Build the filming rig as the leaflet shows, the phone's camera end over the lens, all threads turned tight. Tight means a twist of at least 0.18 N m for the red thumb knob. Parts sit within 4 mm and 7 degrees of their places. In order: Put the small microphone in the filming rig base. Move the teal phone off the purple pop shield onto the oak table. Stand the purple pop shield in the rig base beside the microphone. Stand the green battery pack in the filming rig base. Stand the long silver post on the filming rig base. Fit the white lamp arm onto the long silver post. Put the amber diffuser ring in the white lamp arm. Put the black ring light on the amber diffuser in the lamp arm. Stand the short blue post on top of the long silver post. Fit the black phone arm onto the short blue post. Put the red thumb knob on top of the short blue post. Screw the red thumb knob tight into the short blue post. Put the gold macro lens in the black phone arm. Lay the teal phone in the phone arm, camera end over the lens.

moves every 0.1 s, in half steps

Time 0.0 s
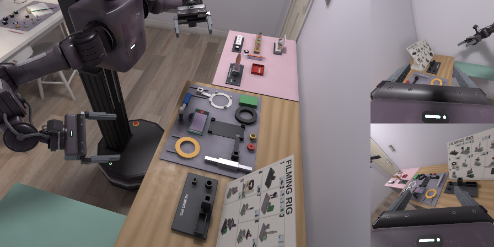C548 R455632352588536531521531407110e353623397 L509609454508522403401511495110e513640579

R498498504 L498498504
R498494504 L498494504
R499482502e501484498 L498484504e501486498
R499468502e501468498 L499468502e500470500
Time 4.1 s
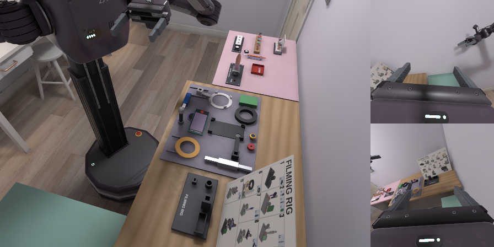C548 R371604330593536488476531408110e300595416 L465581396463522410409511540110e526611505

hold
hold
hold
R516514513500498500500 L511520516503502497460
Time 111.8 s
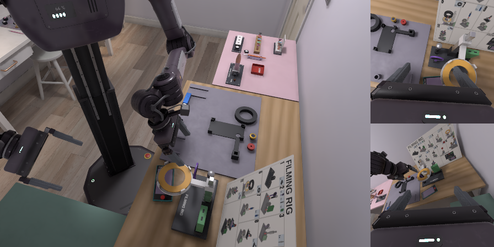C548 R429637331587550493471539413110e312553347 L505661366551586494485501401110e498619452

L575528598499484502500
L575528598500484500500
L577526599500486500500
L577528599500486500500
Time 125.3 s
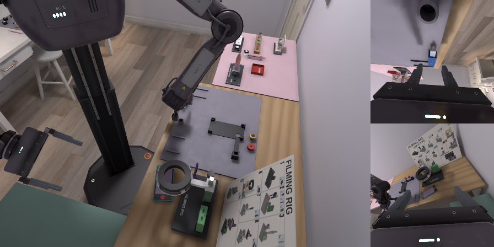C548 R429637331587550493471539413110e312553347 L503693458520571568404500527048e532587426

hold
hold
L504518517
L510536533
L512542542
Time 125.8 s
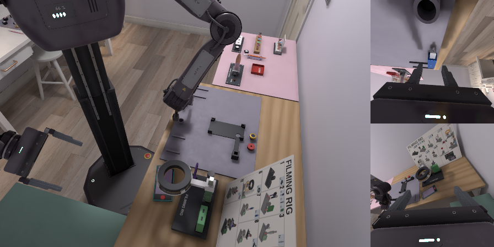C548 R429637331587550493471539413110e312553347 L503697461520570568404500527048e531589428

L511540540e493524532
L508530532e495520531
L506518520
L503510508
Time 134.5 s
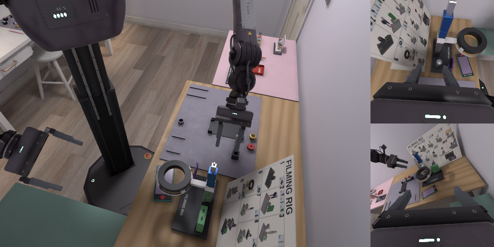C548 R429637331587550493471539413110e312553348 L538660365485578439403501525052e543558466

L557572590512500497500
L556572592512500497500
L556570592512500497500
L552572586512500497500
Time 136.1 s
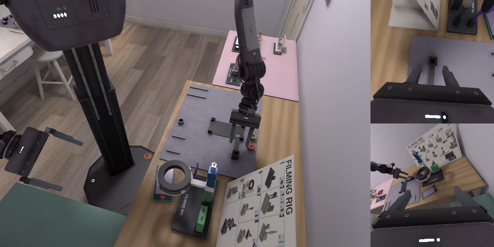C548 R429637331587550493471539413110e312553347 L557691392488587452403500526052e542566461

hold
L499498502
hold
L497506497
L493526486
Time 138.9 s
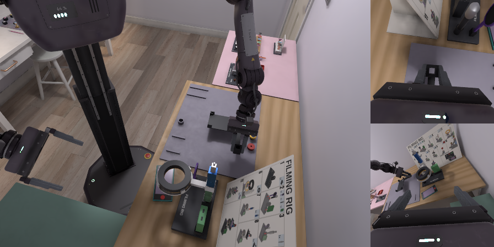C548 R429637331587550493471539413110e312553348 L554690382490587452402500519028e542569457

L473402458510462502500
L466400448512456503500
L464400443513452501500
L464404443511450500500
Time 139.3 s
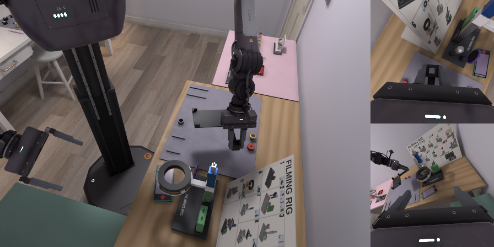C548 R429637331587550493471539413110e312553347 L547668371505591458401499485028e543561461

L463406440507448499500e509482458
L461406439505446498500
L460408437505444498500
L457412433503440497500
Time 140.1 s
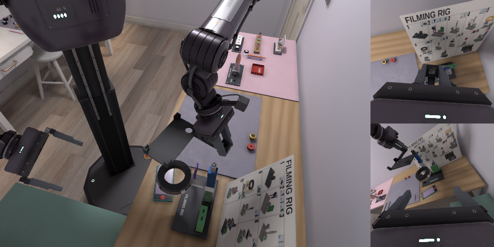C548 R429637331587550493471539413110e312553348 L529632342541589479450502413028e540552420

L455454439491444490500e418424357
L470488459492462492500e431444404
L486518483496480498500e456482446
L498520499497492501500e483500479
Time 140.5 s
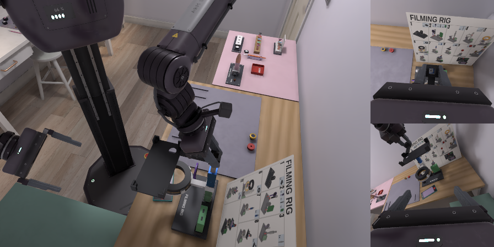C548 R428637330587549493471539413110e312553348 L523631333551585487473501404028e526541398

hold
L502500505
hold
hold
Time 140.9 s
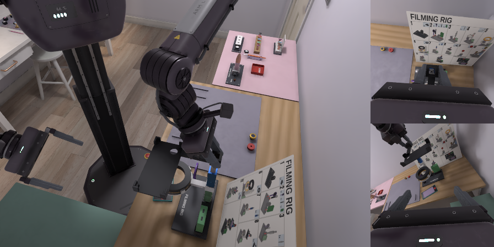C548 R429637331587550493471539413110e312553348 L524631334550585486473500404028e526541398

hold
hold
hold
L502498505
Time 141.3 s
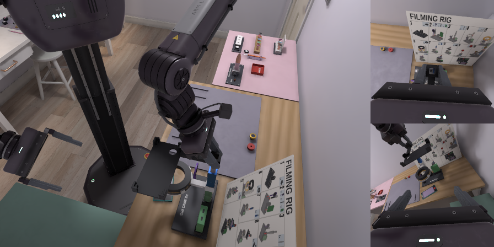C548 R429637331587550493471539413110e312553348 L523631333550585486473500404028e526541398

L503498508
hold
hold
hold
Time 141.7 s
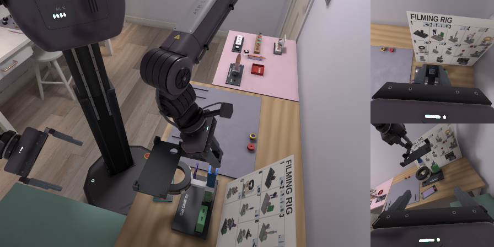C548 R429637331587550493471539413110e312553348 L524631334550585486473500404028e526541398

L498500504500498504500
L498502504e495494496
L500504504499500502500e492492492
L498502504e492492492
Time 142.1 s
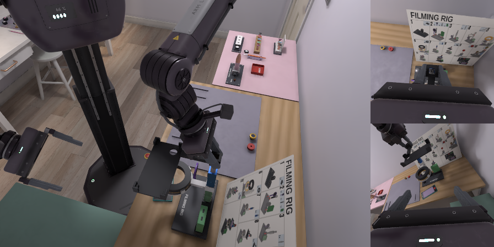C548 R429637331587550493471539413110e312553348 L524632334550586487474500403028e525540398

L498502504e492492492
L501504503e493490495
L501504503e493492495
L500506504e492496492
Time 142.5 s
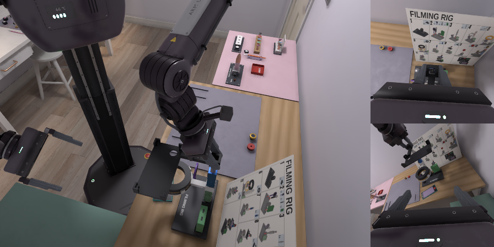C548 R429637331587550493471539413110e312553348 L524634334550586487474500403028e524537397

L498508504e492498492
L500506504
L500502504
L500502504
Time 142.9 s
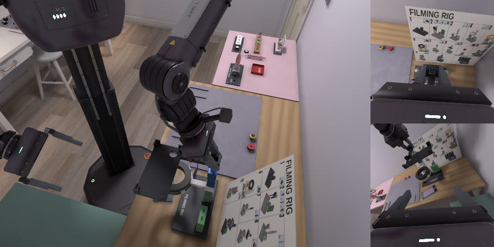C548 R429637331587550493471539413110e312553348 L524635334550586487474500403028e523537396

L501504503
L501504503
L498506504
L498510504
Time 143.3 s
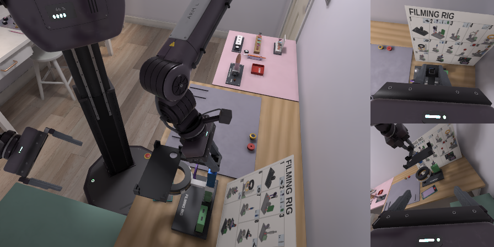C548 R429637331587549493471539413110e312553348 L524636334550586487474500403028e523538396

L501498503
L500498504
hold
hold
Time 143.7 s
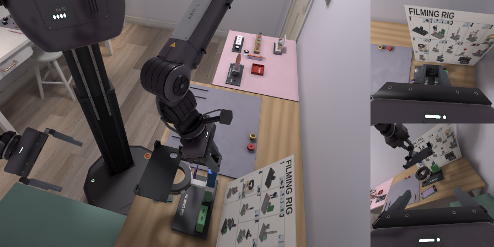C548 R429637331587550493471539413110e312553348 L524636334549586487474500403028e523538396

hold
hold
hold
L501500503
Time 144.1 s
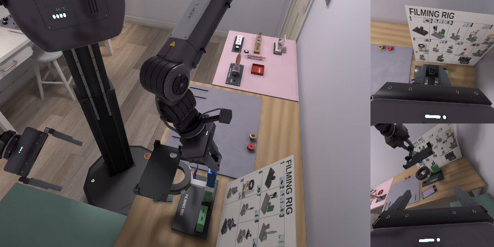C548 R429637331587550493471539413110e312553348 L524636334550586487474500403028e523538396

L501504503
L498508504
L498510504
L500510504
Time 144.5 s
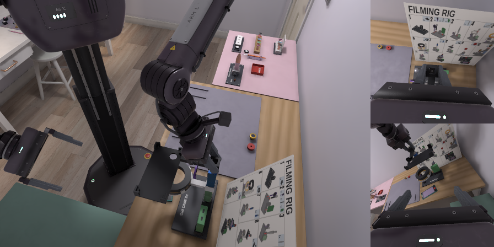C548 R429637331587550493471539413110e312553348 L524638334550586487474500403028e523539395

L501508503
L501508503
L501508503
L498510504
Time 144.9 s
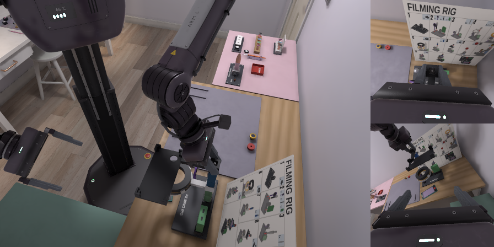C548 R429637331587550493471539413110e312553348 L524641334550586487474500403028e523540395

L498510504
L500508504
L501506503
L501506503
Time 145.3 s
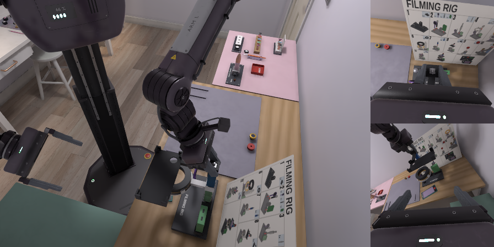C548 R429637331587550493471539413110e312553348 L524643334550586487474500403028e523542394

hold
hold
L501498503
L501498503500500500514
hold
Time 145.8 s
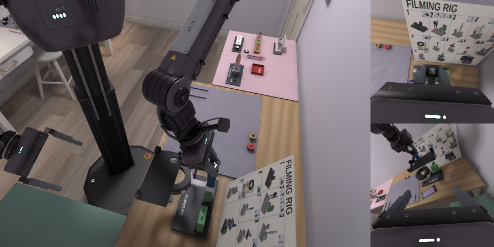C548 R429637331587550493471539413110e312553348 L524643334550586487474500403028e523542394

hold
hold
hold
hold
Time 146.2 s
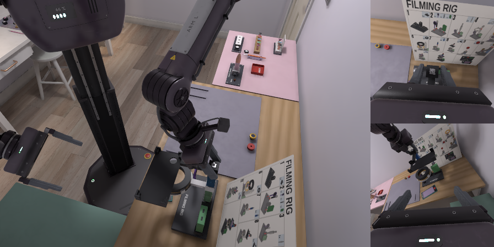C548 R429637331587550493471539413110e312553348 L524643334550586487474500403042e523542394

L500494504
L491480505
L481462509
L475446517497494503500e497466503
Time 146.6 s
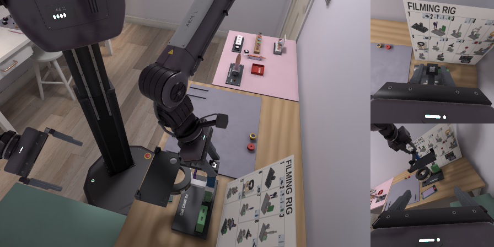C548 R429637331587550493471539413110e312553348 L522639334550586486474500403042e523539395

L479442528493482506513e496446509
L506466542486466511500e507450523
L533498554479450517500e533478545
L549518558476442520500e551508559
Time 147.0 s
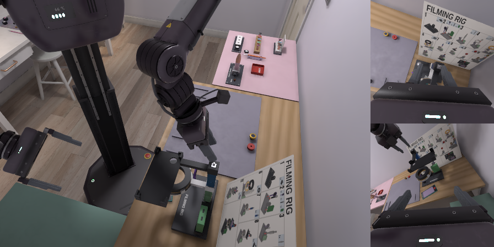C548 R428637331587549493471539413110e312553348 L522632342546588489498489401052e526530401

L553524558473440521500e554520567
L551530557476440520500e552534571
L550532557479440519500
L549532558481438518500
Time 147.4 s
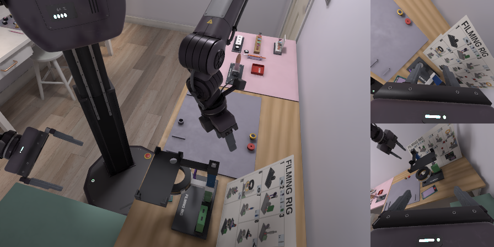C548 R429637331587550493471539413110e312553348 L534638354536593492545475414055e538536417

L547536558481438518500
L548540556482438516500
L550542557484438517500
L552544555486438518500
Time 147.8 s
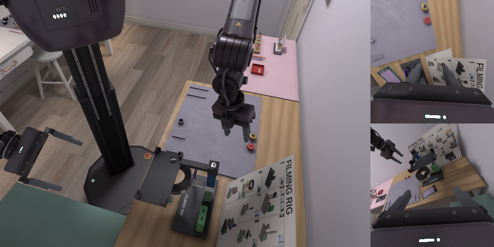C548 R429637331587550493471539413110e312553348 L545647366527596494582474449055e544544433

L550546555488436517500e509524545
L548550556491436516500e506524535
L548552556491436516500e505526535
L548556556492436514500
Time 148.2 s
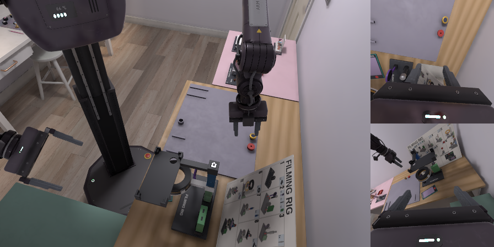C548 R429637331587550493471539413110e312553348 L556658378516599497599484497055e545549443

L548558556494436513500
L548560556496436514500
L548564556496436514500
L547572551497436512500
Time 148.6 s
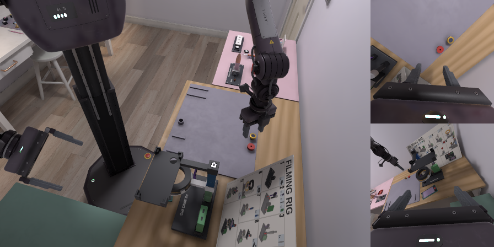C548 R429637331587550493471539413110e312553348 L567672390506600500589495545055e545556447

L542576549499442513500
L526570531499462508500e491538470
L511556514499482502500
L502530505
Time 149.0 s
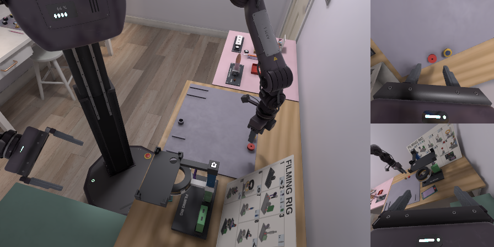C548 R429637331587550493471539413110e312553347 L574688397500600500571500570055e544565442

hold
hold
hold
hold
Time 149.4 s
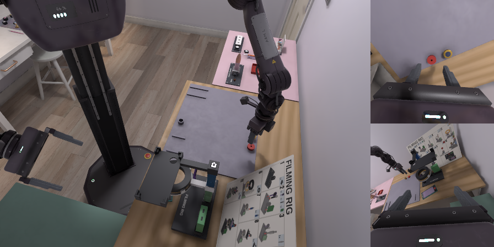C548 R429637331587550493471539413110e312553348 L574689397500600500571500570055e543566442

hold
L496498498
L495498496
hold
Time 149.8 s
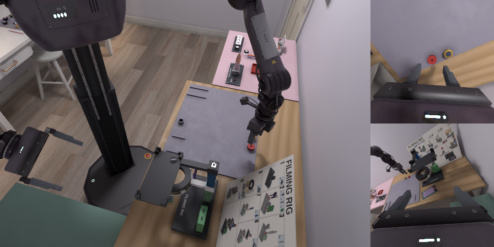C548 R429637331587550493471539413110e312553347 L573689397500600500571500570055e543566441

hold
hold
L498514504
L498532504
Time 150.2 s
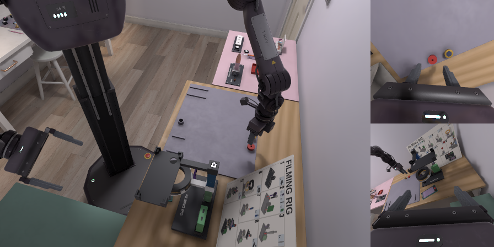C548 R429637331587550493471539413110e312553347 L573690397500600500571500570055e543567441

L497546503
L497550503
L498542504
L499532502
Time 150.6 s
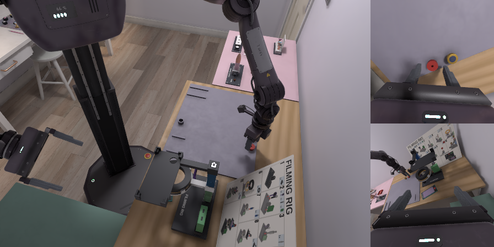C548 R429637331587550493471539413110e312553347 L573700397500600500571500570055e540574436

L499522502
L497516501
hold
hold
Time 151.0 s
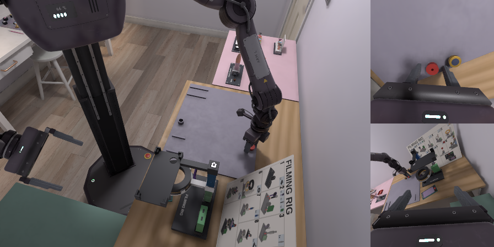C548 R429637331587550493471539413110e312553348 L573704397500600500571500570055e539578434

L499498502
L499498502500500500462
hold
hold
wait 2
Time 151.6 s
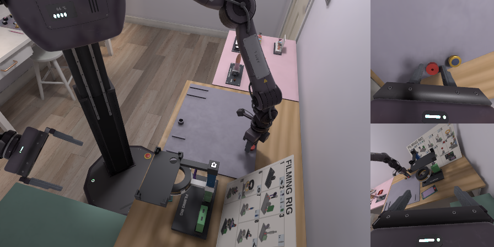C548 R429637331587550493471539413110e312553347 L573704397500600500571500570036e539578434

hold
hold
hold
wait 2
L497476501
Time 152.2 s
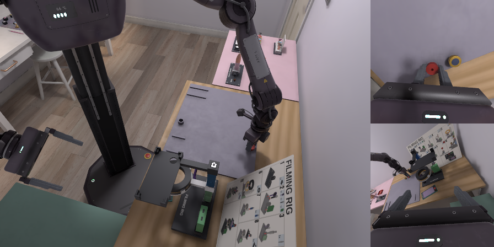C548 R429637331587550493471539413110e312553347 L573704397500600500571500570030e539578434

L496454500
L491434492
L480424480e519448517
L462418457
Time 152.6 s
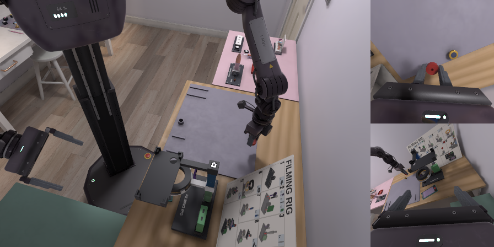C548 R429637331587550493471539413110e312553348 L570689394501600500571500570030e543568440

L446416439
L438416427
L437418424501500498500
L437418424e500468461
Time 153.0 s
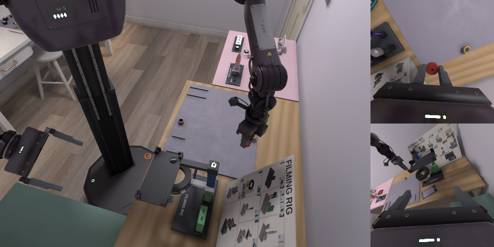C548 R429637331587550493471539413110e312553348 L557671377501600500571499570030e544560439

L436418426
L436418426500498500500
L436418426
L438418427
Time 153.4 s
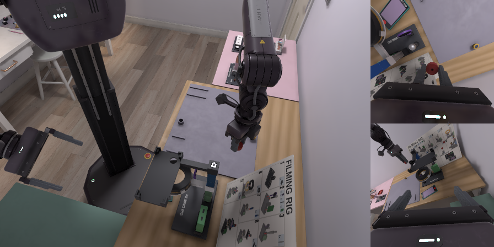C548 R429637331587550493471539413110e312553348 L543653361502600500571499571030e543554430

L438418427
L436418426501500498500e475460428
L436420426e465436421
L438420427e458434425
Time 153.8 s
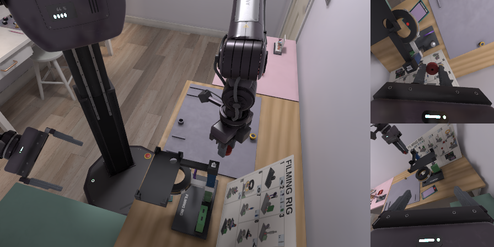C548 R429637331587550493471539413110e312553348 L529635344503600500571498571030e538544415

L442430433e453444432
L458472451e460470446
L478512475
L492518492
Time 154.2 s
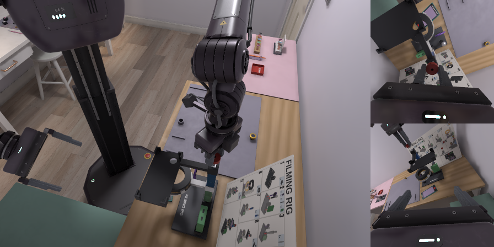C548 R429637331587549493471539413110e312553348 L521631334503600501571497571030e530537404

L502508501498500499500
hold
hold
hold
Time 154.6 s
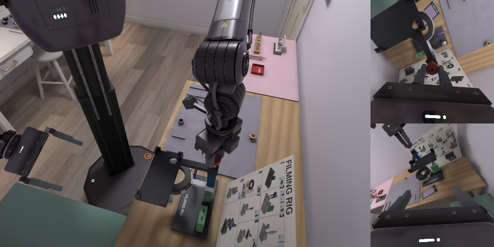C548 R429637331587550493471539413110e312553348 L521632334503600500571498571030e530538404

hold
hold
R501498503
L502500505
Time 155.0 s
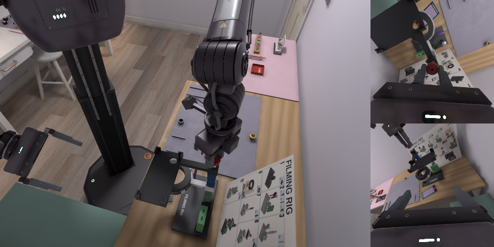C548 R429637331587550493471539413110e312553348 L521632334503600500571498571030e530538403

L503500508
hold
hold
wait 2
L499502502
